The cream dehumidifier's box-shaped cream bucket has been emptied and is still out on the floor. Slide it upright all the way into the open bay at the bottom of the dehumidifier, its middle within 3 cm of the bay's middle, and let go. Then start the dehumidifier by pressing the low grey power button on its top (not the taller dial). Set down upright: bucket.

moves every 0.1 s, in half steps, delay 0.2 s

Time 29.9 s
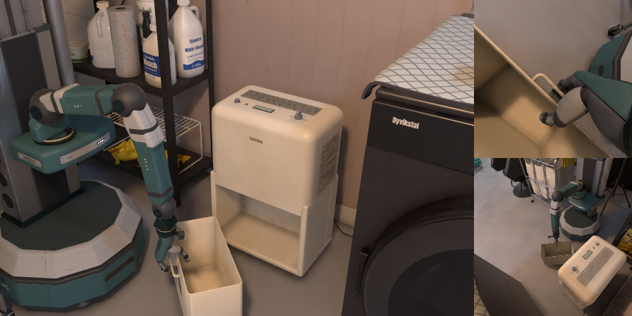C530 R450789565557580519424560475034t515524624i521574625m504572626e421644577

Rt500504500
Rt500504500
Rt499504500
Rt499504500
hold
Rt500503500
Rt500504500
hold
Rt500503500
Rt500503500
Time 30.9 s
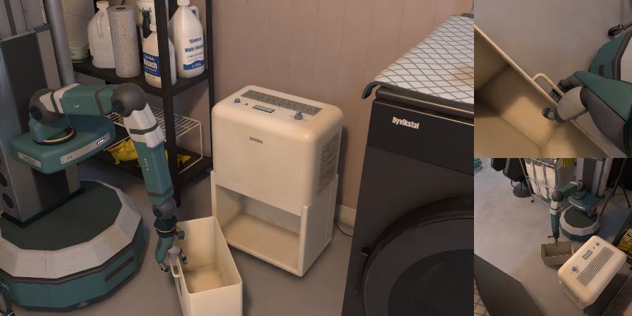C530 R450789565557580519424560475024t515534624i521574625m504572625e421644577

Rt500504500
Rt501506498i500495499m500498500
Rt502520491i500485497m500492498
Rt504533482i499476493m500487496
Rt504532481i499475491m500484494
Rt503523487i499474491m500483494
Rt503519490
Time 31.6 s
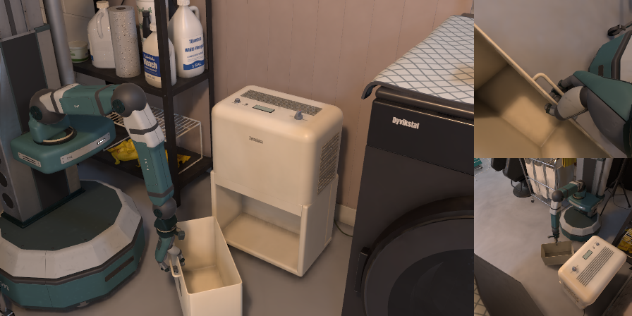C530 R450789566556580520424559475007t516549619i521570625m504571625e421644577

hold
Rt503521488m501486494
R502496499t503523488i499477492m501486495
R503496497
hold
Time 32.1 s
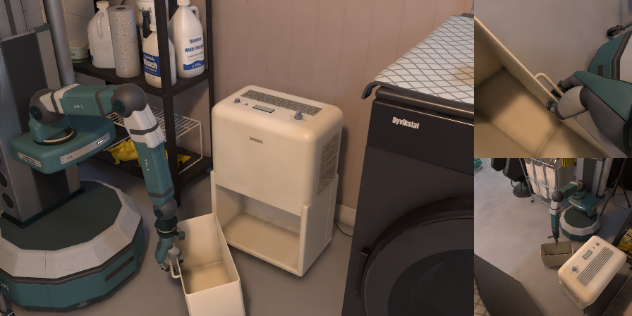C530 R450789566556580520424559475003t517548620i521566624m504567624e421645577

hold
R500496500t502524486i500478491m501488495
hold
R500492500
R500484500
R500472500
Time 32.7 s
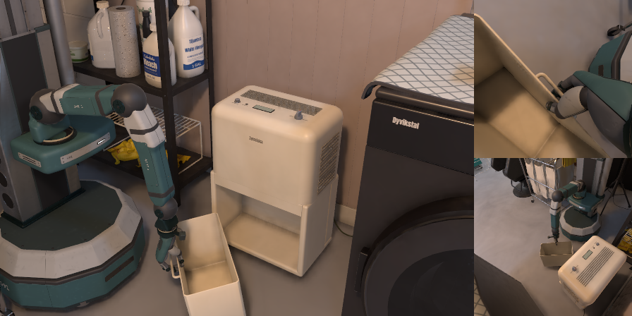C530 R451789565556580520424559475003t516548621i520565624m504565624e421644577

R500456500499498496500t501523487
R504446501499492496500
R518446504498482494500
R532456508498472494500
R541468509498468494500
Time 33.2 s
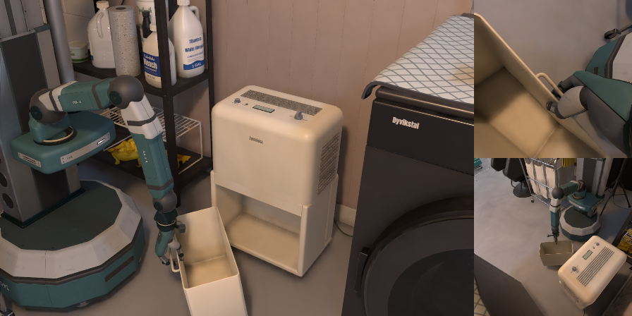C530 R451779566556580522425560472003t516548621i520565624m504565624e419635579

R543482508499468496500
R546494509499470496500
R548502511499470496500
R551504512499470496500t500522487
R549504512499468496500
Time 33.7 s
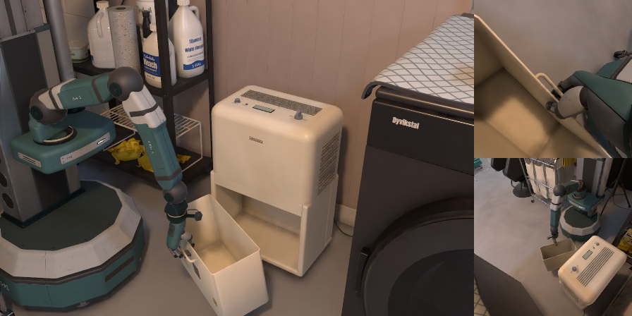C530 R462775568549580536437561452002t516548621i520565624m504565624e421635582

R551504514498468494500
R547504513498472494500
R543502513499476496500
R531500510499482498500
R524498507499488496500t500522488m500488494
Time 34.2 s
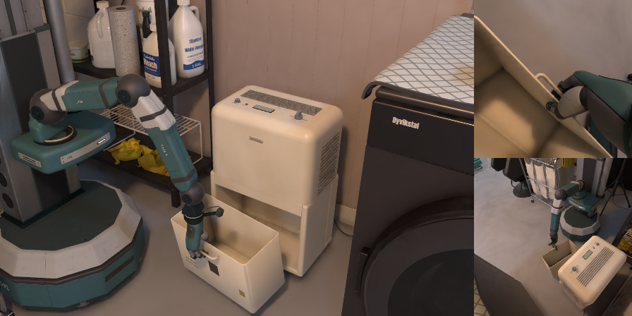C530 R475777572538579547454561436002t516547621i520564624m504565624e424642585

R515498505499492496500
hold
R503496501501500497500
hold
hold
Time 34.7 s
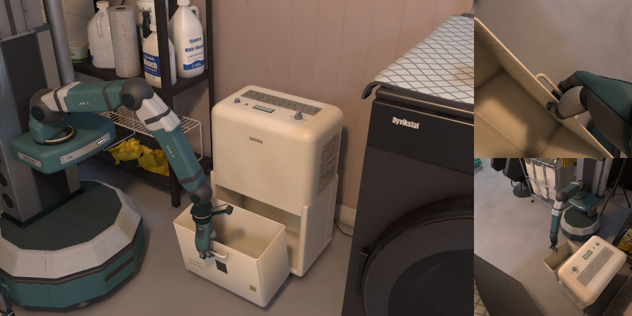C530 R479777573534579550460561431002t515547621i520564624m504565623e425643586

hold
R501496502503500497500t500521489
R499498504
hold
hold
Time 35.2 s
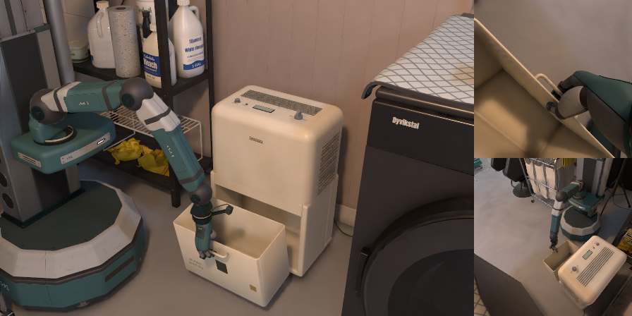C530 R479777573535579550460561432003t515547621i520564624m504565623e425643586

hold
R501502510504502499500
R503510520504506501500
R506516528504510501500
R507518532504510501500
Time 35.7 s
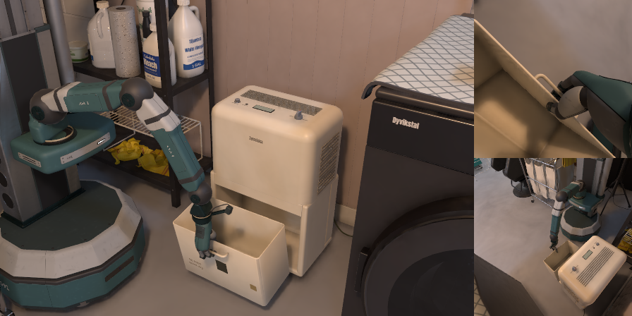C530 R479778575535579550459561432002t515547621i520564624m504565623e426645587

R510514535504508501500
R515506535
R518500534504502499500
R516496534
R507494532t500520490m501488495
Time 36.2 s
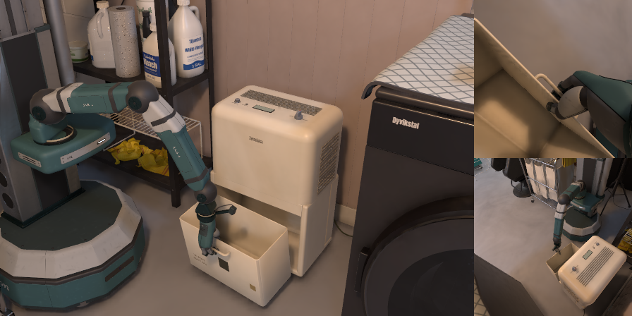C530 R482782583536580548453560436002t515547621i520564624m504565623e429648592

R497494529
R499496522503496497500t500521489i501478490m501487494
R509496518503494497500
R519496512503492497500
R525494506503490497500t499522489i498480492
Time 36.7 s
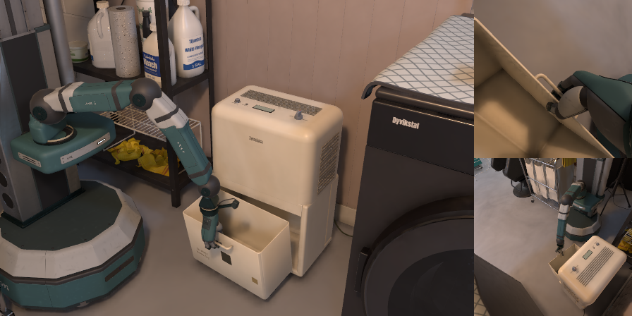C530 R484782591536580549454560435002t515547621i521564624m504564623e430648597

R522494503503490497500
R518494502503492497500
hold
R504496501
hold
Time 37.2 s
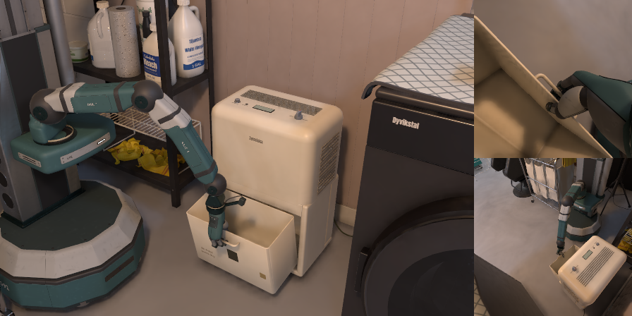C530 R489782592532580551458560432002t515546621i521563623m504563622e430651598

hold
R501506497504500499500
R504516494
R510518499504500501500
R513510506t500523488i499480491m501489496
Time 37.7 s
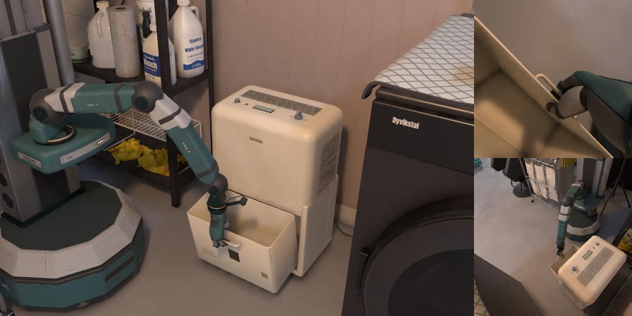C530 R489783592532580551458560432002t515546621i521563623m504563622e431653597

R516502516
R517496524504500499500
R521492531503500501500
R525490536503502501500
R530486538504500505500
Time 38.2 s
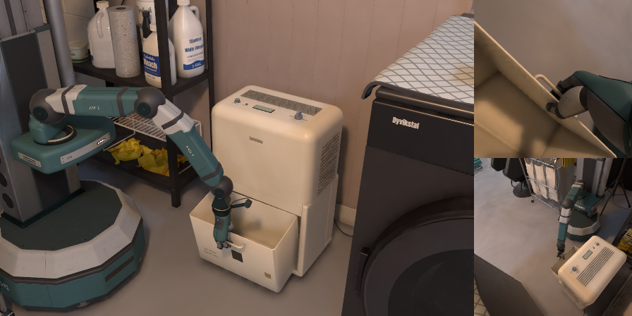C530 R493784595530580552457560432001t515546622i521561623m505562622e432657600

R533484539505500507500
R536484542503500508500
R535482545503500508500
R531482540502500506500
R528484530503500503500
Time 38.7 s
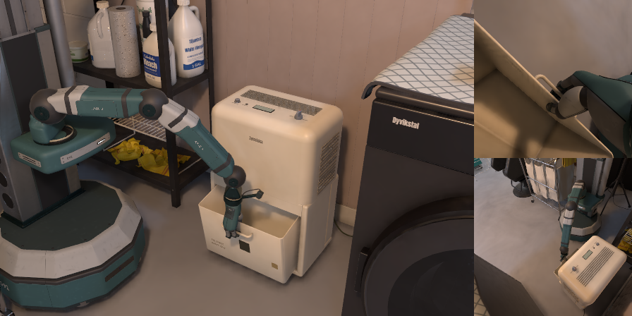C530 R502781606525582552453557433001t514546622i522561622m505563622e433663608

R523486522
R517486511504500501500t503524487i499481492
R509488501
R504492492
hold
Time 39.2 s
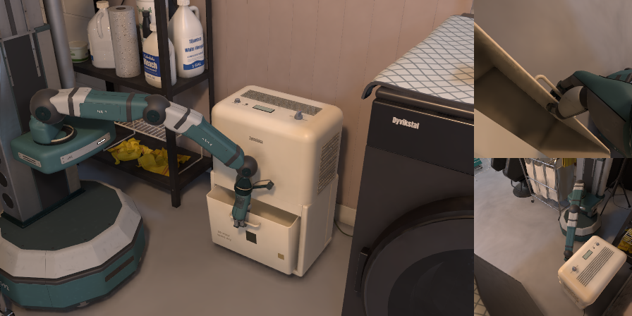C530 R507778615521583551450554432002t514546622i522562623m505564623e433669612

hold
Rt498502499i499498498m500505500
Rt494478502i500511499m501513500
Rt493472503i500519503m501515502
Rt494466502i499521502m502516501
R499506496501500502500t497469499i501521501m501516500
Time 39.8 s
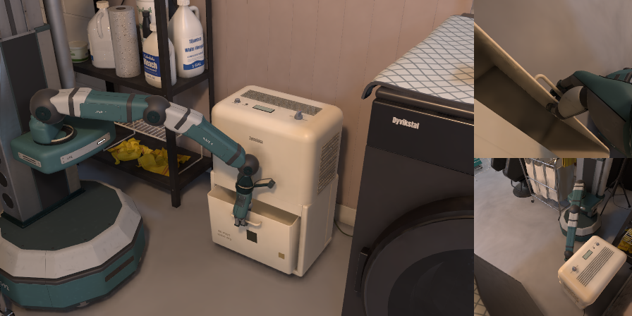C530 R508777615522583551451555432017t511537623i523567622m506571623e433668612

Rt497477498i501519499m500517500
Ri500512499m498513500
Rt498496499i499505500m498508501
Rt499501500i498500501m498503501
hold
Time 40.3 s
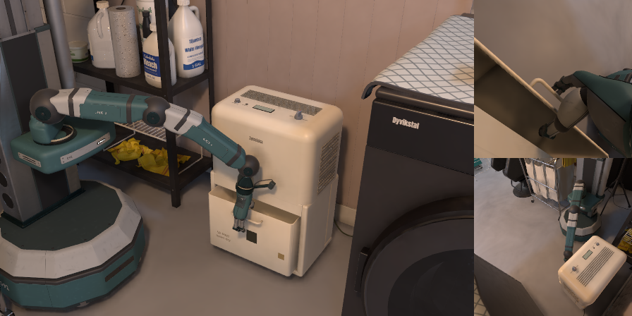C530 R508778614521583552450554432081t505499623i523596624m506594624e433670611

Rt500502501
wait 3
R500500500
R499500498
hold
hold
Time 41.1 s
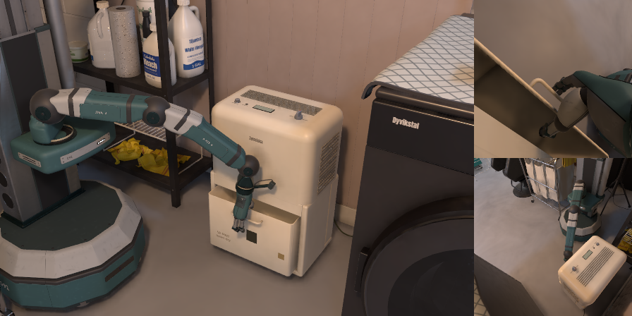C530 R508778614521583552450555432080t505502624i521596625m504596625e433670611

hold
R495486498t510496501
R490470491
R484454474501500496500
R475450454501500491500
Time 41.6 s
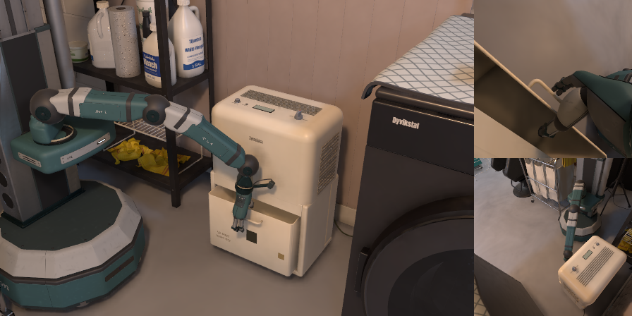C530 R506775613521583552450555433083t512499624i521596625m504596625e433665611

R464458434500500481500
R455482427498500471500
R459520438495500468500
R471556455494500472500
R487582475496500478500
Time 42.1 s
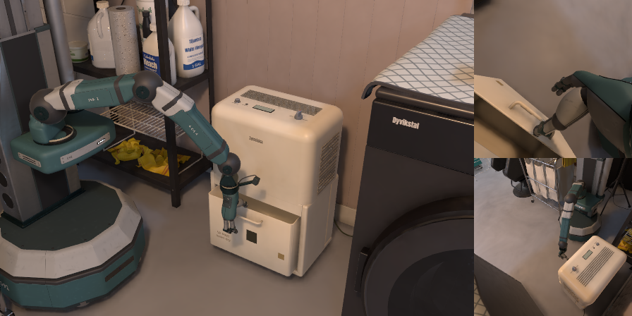C530 R498769598537578550462562431084t515498625i521596625m504596625e429643602

R497592492498500482500
R509590507498502484500
R516576522500502487500
R525546536501500491500
R531518546
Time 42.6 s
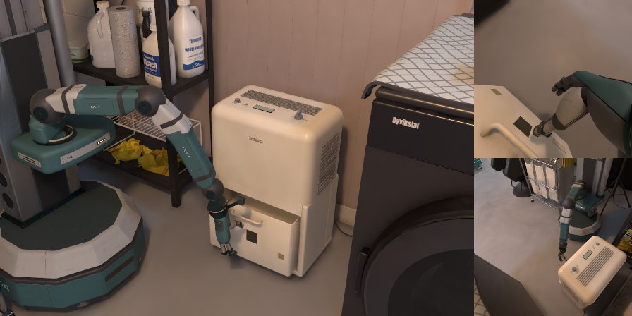C530 R499790597550572548472566430084t515498625i521596625m504596625e432659601

R534504547503500497500
R531500544
R528500543
R528500543502500499500
R527500539502500499500t500498499
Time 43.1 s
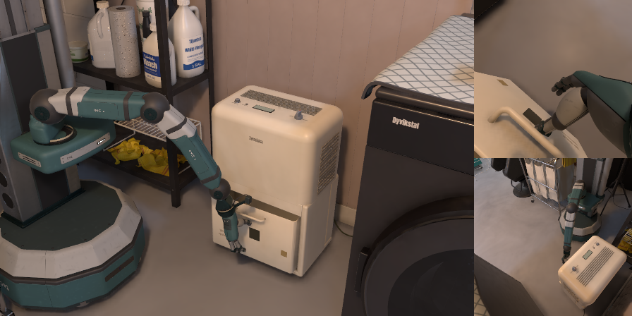C530 R507793608551570550474568431082t515499625i521596625m504596625e433665608

R522500532
R518500526
R514500521t500497499
R508500512500500500500
hold
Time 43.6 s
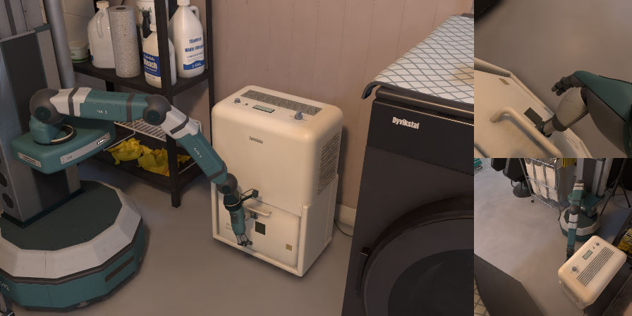C530 R512793616552569551475569432081t514500624i521596625m504596625e433669613

Rt501494500
R502502499
R501502496t500503500i500494500m500494500
R488500477
R473496452498502501500i500494500m500494500
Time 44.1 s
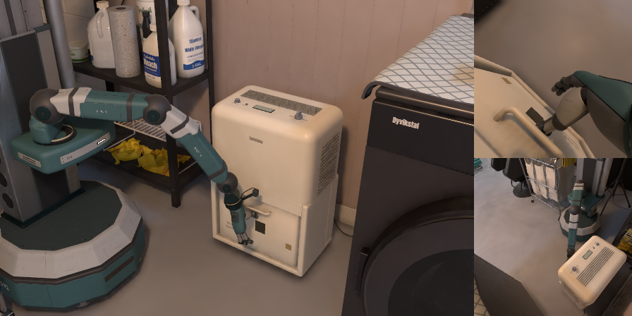C530 R512792617552569551475569432078t515502625i521595625m504595625e434669613

R454486431497504499500t500504500i500494500m500495500
R446472426495500498500t500505500i500494500m500495500
R448446444492488494500t500505500i500494500m500495500
R457420469490478495500t500504500i500494500m500495500
R469404496490472495500t500504500i500494500m500495500
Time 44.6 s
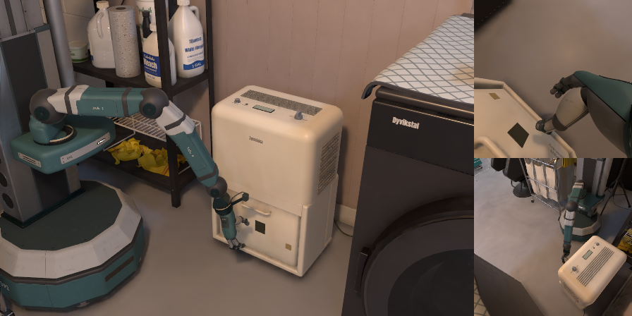C530 R501786603553569549478567429062t515508624i521585625m504586625e432655605

R477400514490468495500t500505500i500494500m500495500
R483398523487464494500i500495500m500495500
R483398525487464494500t500504500i500495500m500496500
R484398527487466494500t500504500i500496500m500496500
R485398529488466496500t500504500i500496500m500496500
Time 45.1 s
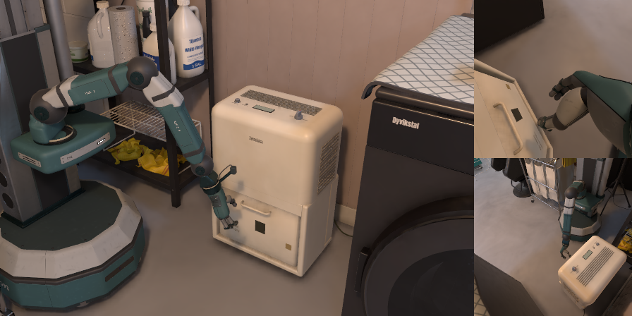C530 R494760605541572555504559419049t515514624i521576625m505579625e425629605

R485396529488466496500t500504500i500496500m500496500
R485396529487466494500t500504500i500496500m500496500
R485396529487468494500t500504500i500496500m500496500
R487398528487468494500t500504500i500496500m500496500
R487396530487468494500t500504500i500496500m500496500
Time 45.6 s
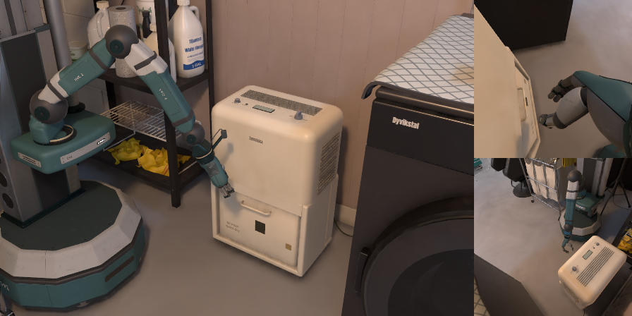C530 R489733611528577557532548418037t515519624i521570625m505573625e410608609

R487396530486468496500t500504500i500496500m500496500
R487396530486468496500t500504500i500496500m500496500
R487396528485468495500t500504500i500496500m499496500
R485396529487470494500t500505500i500496500m499496500
R487396530487470494500t500505500i500496500m500496500
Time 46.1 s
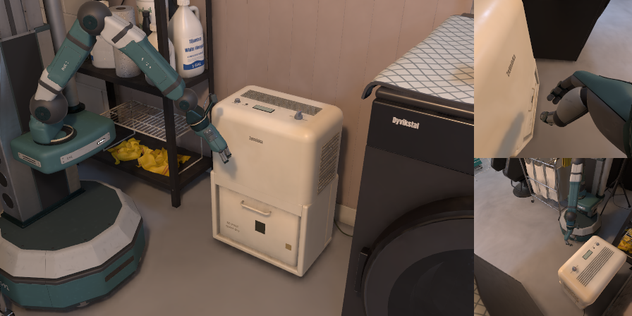C530 R485705618516583553558535426026t515525624i521564625m504567625e392593613

R487396530485468495500t500505500i500496500m500496500
R487398530485468495500t500505500i500496500m500496500
R491400535485468495500t500504500i500496500m500496500
R495408540487468492500t500505500i500495500m500496500
R504420547487468492500t500505500i500495500m500496500
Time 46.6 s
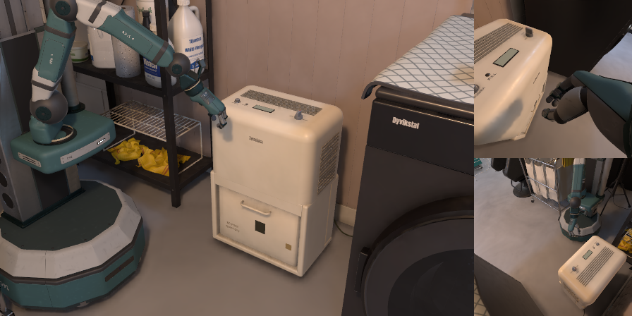C530 R481678625507589544578522442013t515532624i521558625m504561625e375585615

R511434555487468494500t500505500i500495500m500496500
R523452564487466494500t500505500i500495500m500496500
R532470572487466494500t500505500m500496500
R544494582489466493500t500505500m500495500
R552508588489468493500t500504500m500495500
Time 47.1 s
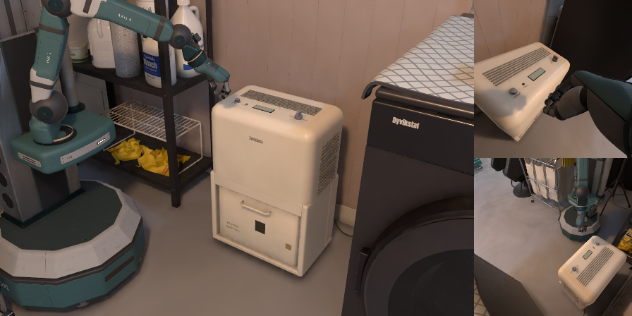C530 R486662639501594534594511466000t516539625i521552626m504555625e373584618

R551514584491472493500t501511496i499492497m500497499
R545516573493476492500t502524489i498483492m501493496
R535514558494480494500t502518492i499487494m501496497
R526510544496486495500t501508497i499493497m500499499
R513506525499492496500t501500500i499498499m499502501
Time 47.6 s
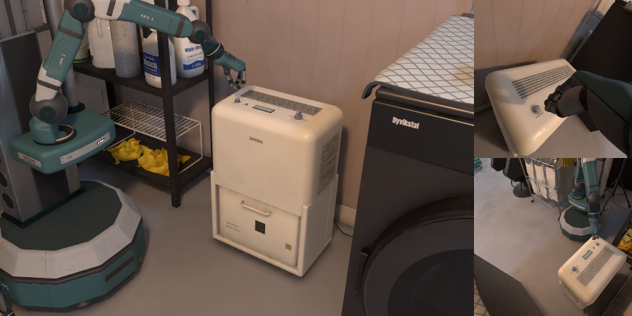C530 R498666657499597525599504490000t514545623i522550625m505550624e386590624

R503502509
Rt500501499m500501501
Ri500497499
R500502500
R496512499
R492526496
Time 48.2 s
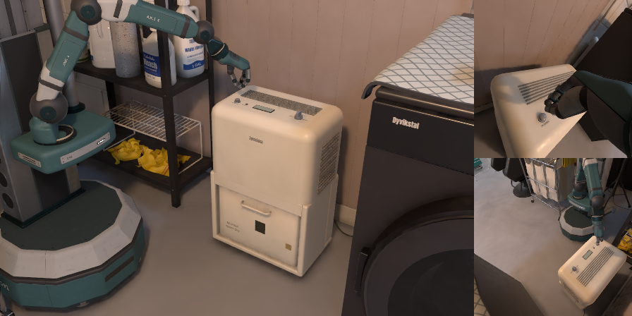C530 R500666661500597524600502494000t514542623i522551625m504552625e388591625

R490532497
R492532496
R493528498
R497524499
R500518500
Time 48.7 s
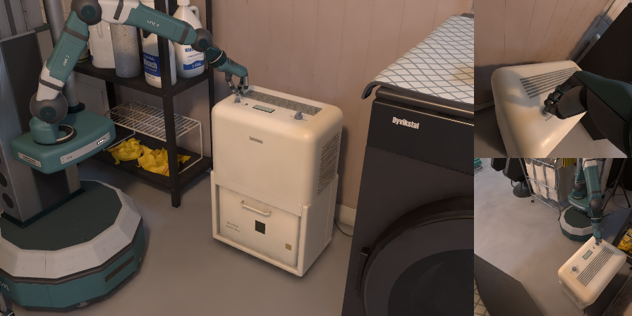C530 R498674660500597524600502493000t514542623i522551625m504552625e389592625

R500514500
hold
hold
hold
R497480499t500497501i500503501m500505501
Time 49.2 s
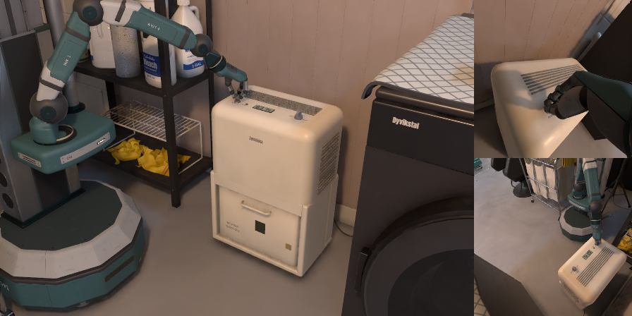C530 R498677660500597524600502493000t514542623i522551625m504551625e390592625

R492456496t500476504i501523504m499522504
R476438492t500455502i500546501m500543503
R457436487t501450498i500545498m500543500
R439440483i499534494m501529498
R431450480t501483496i499516496m500518497
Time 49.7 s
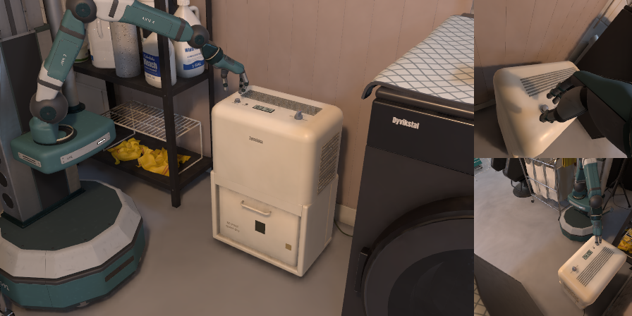C530 R493666658500597524600502493070t514504627i523590628m504588629e382588623

R426456477i499507498m500509498
R426458477499500503500
R433460479
R443466482
R456474488
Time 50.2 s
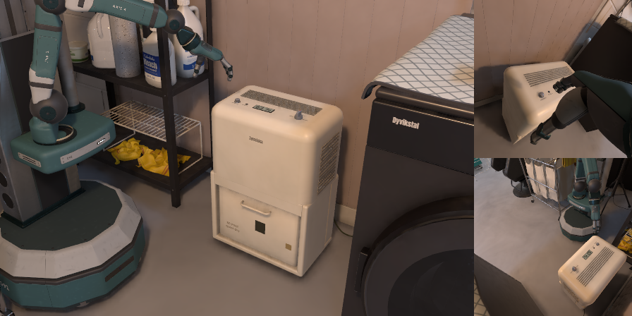C530 R474654653500597524600502493096t515487623i521606624m504606625e362582618

R467480490
R482490496500500500500
R493496498
hold
hold
